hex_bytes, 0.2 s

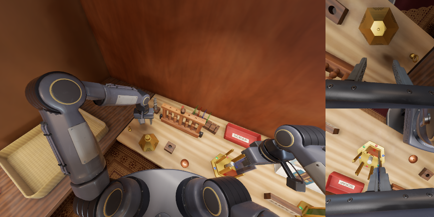R 338 482 119, 0 100 0, -100 0 -6, 2. L -109 608 394, 0 100 0, -100 0 0, 55. Base. Head 0 50. Camera 770, 0 77 64, 100 0 0

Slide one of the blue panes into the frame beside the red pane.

6DF8088657FF80381CFFF8008008008008008007EE800800800800800
